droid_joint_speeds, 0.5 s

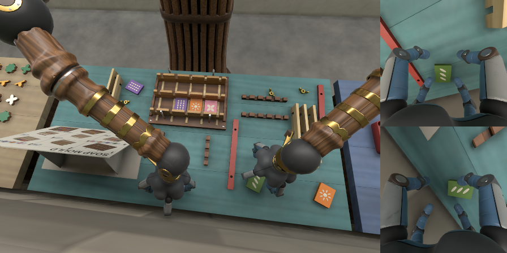R joints 7 82 -119 68 74 -64 -28, 804 -15 881, 25 -18 -95, -13 97 -22, 95, tips 0 -57 178, 58 0 178, 0 57 179, -57 0 179. L joints 48 83 -119 87 83 -60 -23, 697 331 868, 0 0 -100, -40 92 0, 95, tips 0 57 179, 58 -1 178, 0 -57 179, -57 0 179. Torso joints 461. Base. Camera 804 115 1604, -32 -9 -94, -11 99 -6

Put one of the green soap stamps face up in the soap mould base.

[0.01, 0.00, 0.00, 0.01, 0.00, 0.00, 0.00, 0.51, 0.000, 0.000, 0.000, 0.000, 0.000, 0.000, 0.000, 0.000, 0.000, 0.000, 0.000, 0.000, 0.00, 0.00, 0.00, 0.01, 0.00, 0.00, 0.01, 0.52, 0.000, 0.000, 0.000, 0.000, 0.000, 0.000, 0.000, 0.000, 0.000, 0.000, 0.000, 0.000, 0.000, 0.000, 0.000, 0.000]
